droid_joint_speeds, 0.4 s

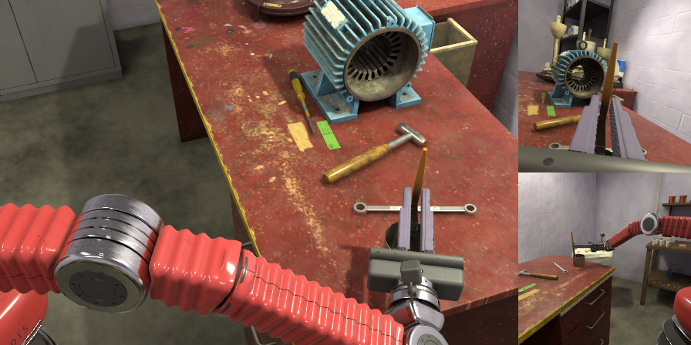R joints -20 80 42 96 90 -123, 660 523 140, -28 96 9, 96 28 2, 16. Camera 771 -170 834, -36 63 -69, 89 46 -4

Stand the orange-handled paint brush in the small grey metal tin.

[0.00, 0.06, -0.06, 0.00, 0.00, 0.00, 1.00]
